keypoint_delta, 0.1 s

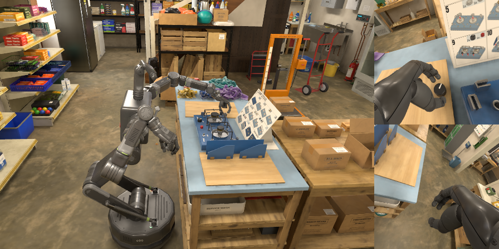R -64 719 1019, 0 100 0, 97 0 -26, 26, tips 15 26 125, 24 67 125, 6 68 125, -10 40 66, -21 39 60. L 334 919 1859, 10 94 -33, -95 0 -30, 43, tips 15 -18 124, 24 -76 125, 6 -76 125, -10 -40 66, -21 -39 59. Base. Camera 962, 2 49 87, 100 -3 0

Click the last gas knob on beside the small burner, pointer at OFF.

R500500500504500499495500501t500500500i499499500m500500500r500500500l500500500 L499513500521499507480499494t500487500i500512500m500512500r500500500l500500499 B500500500
